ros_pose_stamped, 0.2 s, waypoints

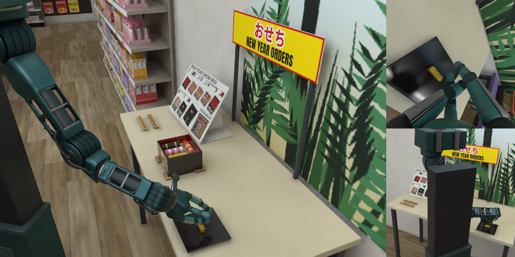R 119 -513 72, 44 -63 -64, -52 -76 38, 31, tips 0 35 135, 16 9 162, -16 9 161. Base. Camera -608 -672 810, 84 22 -49, 24 -97 -2
pose: {position: {x: 0.1189, y: -0.5128, z: 0.0716}, orientation: {x: 0.885, y: -0.195, z: 0.313, w: 0.286}}
gripper: {position: 0.0309}
thumb: {thumb_x: 0.0000, thumb_y: 0.0352, thumb_z: 0.1349}
index: {index_x: 0.0155, index_y: 0.0090, index_z: 0.1618}
middle: {middle_x: -0.0157, middle_y: 0.0091, middle_z: 0.1614}
base: {forward: 0.0000, left: 0.0000, turn_left: 0.000}

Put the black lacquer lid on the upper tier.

pose: {position: {x: 0.1188, y: -0.5132, z: 0.0714}, orientation: {x: 0.885, y: -0.194, z: 0.313, w: 0.285}}
gripper: {position: 0.0325}
thumb: {thumb_x: 0.0000, thumb_y: 0.0192, thumb_z: 0.1469}
index: {index_x: 0.0245, index_y: 0.0140, index_z: 0.1628}
middle: {middle_x: -0.0247, middle_y: 0.0141, middle_z: 0.1634}
